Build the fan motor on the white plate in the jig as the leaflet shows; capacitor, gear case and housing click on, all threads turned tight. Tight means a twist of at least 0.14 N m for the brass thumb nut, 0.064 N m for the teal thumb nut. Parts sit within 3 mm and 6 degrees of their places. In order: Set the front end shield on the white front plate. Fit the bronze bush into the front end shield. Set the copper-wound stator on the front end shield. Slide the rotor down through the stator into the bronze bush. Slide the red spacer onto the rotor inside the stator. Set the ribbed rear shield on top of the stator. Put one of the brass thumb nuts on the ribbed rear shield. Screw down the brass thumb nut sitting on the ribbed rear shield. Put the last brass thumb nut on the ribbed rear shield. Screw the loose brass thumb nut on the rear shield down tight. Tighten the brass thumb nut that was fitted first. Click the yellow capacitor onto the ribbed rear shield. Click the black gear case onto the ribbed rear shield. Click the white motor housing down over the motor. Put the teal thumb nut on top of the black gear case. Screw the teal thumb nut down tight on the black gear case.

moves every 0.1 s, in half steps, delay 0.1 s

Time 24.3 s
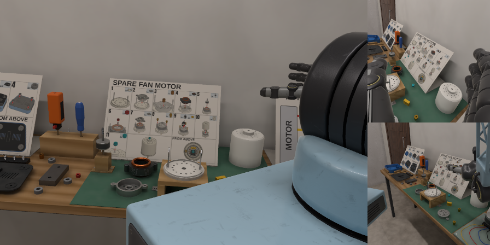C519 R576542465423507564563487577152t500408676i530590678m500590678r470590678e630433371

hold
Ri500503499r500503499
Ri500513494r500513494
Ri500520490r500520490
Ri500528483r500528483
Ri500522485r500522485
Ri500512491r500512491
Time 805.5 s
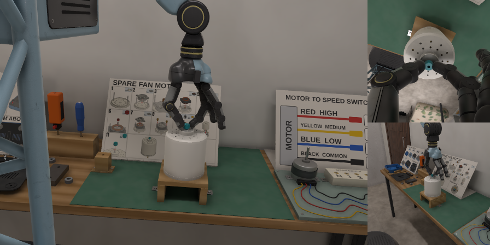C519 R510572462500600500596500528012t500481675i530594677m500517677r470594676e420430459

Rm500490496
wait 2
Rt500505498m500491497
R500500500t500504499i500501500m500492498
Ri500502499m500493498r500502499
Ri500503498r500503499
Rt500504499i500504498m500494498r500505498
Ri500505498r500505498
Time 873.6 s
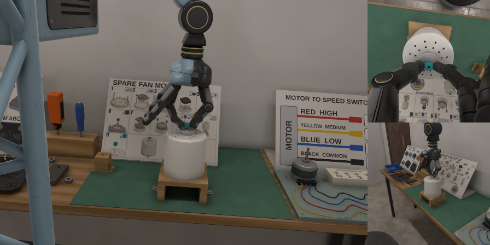C519 R510572462499600500400499503014t500480676i530613667m500517678r470611668e459401447

R500500500500530500500
R500500500500530500500
R502500499499532498500
R500498500499532498500
R500500500500530500500
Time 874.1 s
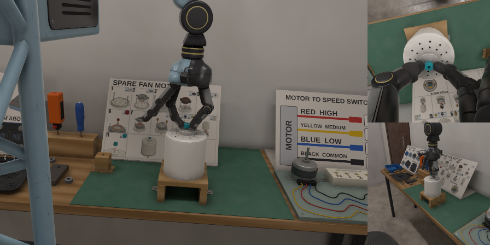C519 R510572462500600500404500529014t500481676i530613667m500518678r470611668e455402448

R500500500500530500500
R502500499500532500500
R500500500500524500500
R500500500500512500500
hold
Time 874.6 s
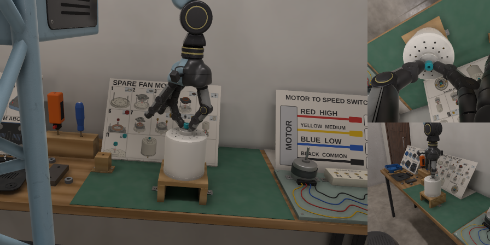C519 R510572462499600500415499552014t500481676i530613667m500518678r470611668e451405450

hold
R500500500500504500500
R500500500499528498500
R500500500500556497500
R500498500500570497500
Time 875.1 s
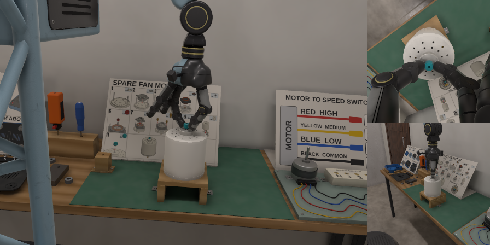C519 R510572462500600500427500569014t500481676i530613667m500518678r470611668e448406451

R500500500500572500500
R502500499500572500500
R500500500500572500500
R500500500499572498500
R500500500499572498500
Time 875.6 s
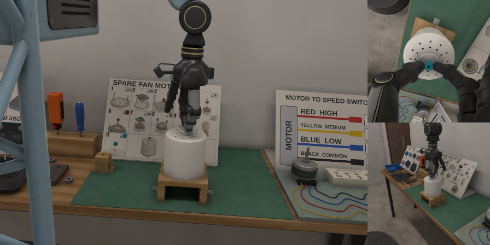C519 R510572462500600500486500599014t500481676i530613667m500518678r470611668e440411454

R500500500500572500500
R502498499500572500500
R500500500500572500500
R500500500499572498500
R500500500499552498500
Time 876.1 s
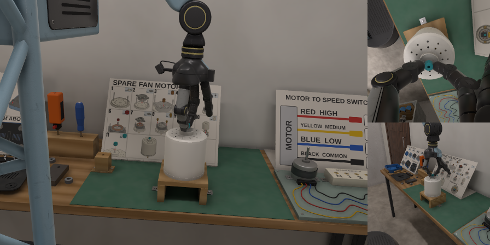C519 R510572462499600500550501586014t500480676i530613667m500517678r470611668e435416456

R500500500500524500500
hold
hold
Ri500505496e475518507
Rt500502499i500502499m500497499
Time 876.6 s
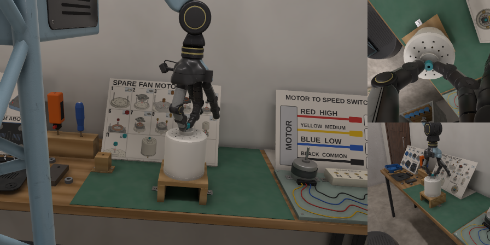C519 R510572462499600500559501581014t500480676i530613667m500517678r470611668e432418456

Rt500500499i500501500m500501500
Rt500499500i500499501
Rt500499500i500499501m500501500
Rt500499500m500501500
Rt500498500m500502500
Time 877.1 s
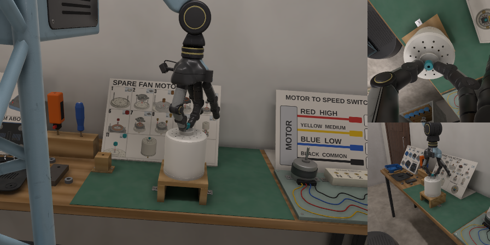C519 R510572462499600500559501581017t500479676i530613667m500519679r470611668e431419457

Rt500497500m500503500
Ri500503497m500502500r500503498
Rt500499500i500508494r500508494
Ri500506495r500510492
Rr500509493
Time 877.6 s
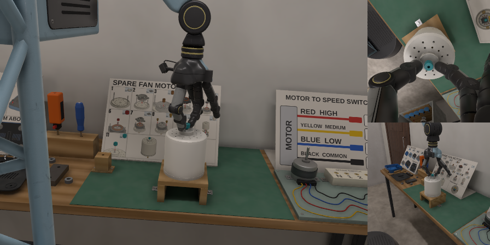C519 R510572462499600500559501581022t500477676i530615665m500521679r470617663e431419457

Ri500505496m500499499r500507495
Ri500506495
Rr500502498
Ri500505496
Rt500497499i500505496m500504500
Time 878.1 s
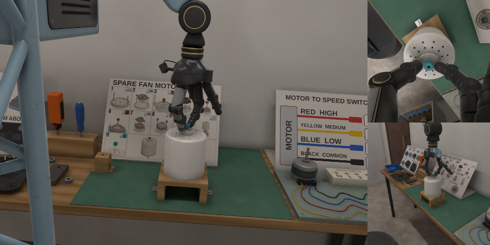C519 R510572462499600500559501581020t500477676i530617664m500520678r470624657e431419457

Ri500505496
Ri500505495
Rt500499500
R502498499500478500500i500504496e518482494
R503498500502446499500i500503497
